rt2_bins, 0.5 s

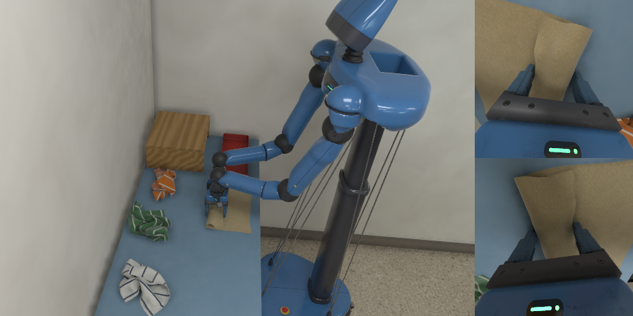R 494 -64 859, 0 0 -100, -100 0 0, 74. L 493 57 858, 0 0 -100, 100 0 0, 74. Base. Camera 471 1508 2245, -3 -81 -59, -100 -3 9

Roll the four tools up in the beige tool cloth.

0 131 128 128 128 128 128 67 131 128 128 128 128 128 94 128 128 128
